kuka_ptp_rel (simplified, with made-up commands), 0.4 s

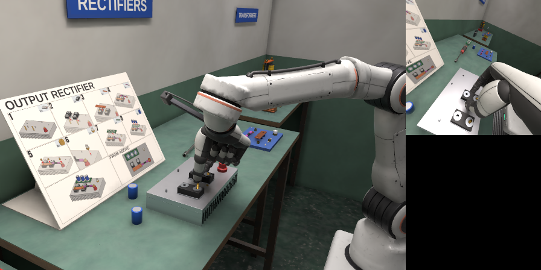R joints -49 13 84 -83 128 93, 506 262 81, 26 -2 -96, 7 -100 4, 12, tips 22 43 176, 22 87 178, 9 64 89, -14 61 79, -31 60 72. Torso joints 256. Base. Camera 155 950 476, 43 -83 -36, -88 -48 6

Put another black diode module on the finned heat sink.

PTP_REL {A1 -0.03, A2 0.06, A3 1.48, A4 1.42, A5 -1.97, A6 2.20}
GRIP(0.0)
